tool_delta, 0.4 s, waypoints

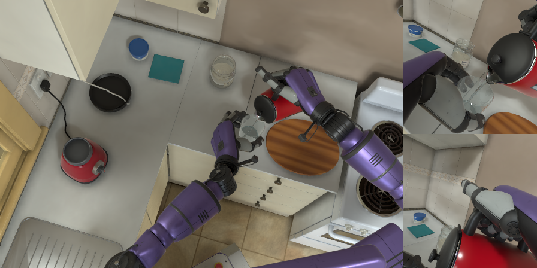R 335 1574 757, -58 74 35, -21 -55 81, 0, tips 113 168 139, 38 74 119, 9 77 111, -21 78 103, -52 86 108. L 297 1735 638, 68 60 42, 53 0 -85, 84, tips 26 -26 218, 37 -136 219, 7 -136 219, -22 -132 213, -48 -134 192. Camera 1820, 5 94 33, 100 -5 0

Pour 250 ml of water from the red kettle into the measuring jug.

R503500497503495498500t499500500i501501498m500502498r500501499l500500499 L500501499500500500485t501491499i500506499m500503499r500500500l500500500
